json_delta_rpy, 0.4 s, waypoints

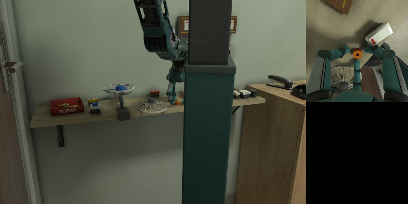R 25 -485 19, 0 0 -100, -48 88 0, 44, tips 0 -30 152, 27 15 152, -26 15 152. Base. Camera -126 700 365, 21 -94 -28, -98 -21 -1

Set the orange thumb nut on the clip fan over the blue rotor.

{"arm": {"position": {"x": 0.4, "y": -0.2, "z": -2.0}, "rotation": {"roll": -0.3, "pitch": 0.0, "yaw": 0.0}, "grip": 0.29, "thumb": {"thumb_x": 0.0, "thumb_y": 2.0, "thumb_z": 0.0}, "index": {"index_x": -1.7, "index_y": -1.0, "index_z": 0.0}, "middle": {"middle_x": 2.0, "middle_y": -1.1, "middle_z": 0.0}}, "base": {"forward": -0.1, "left": 0.0, "turn_left": 0.0}}
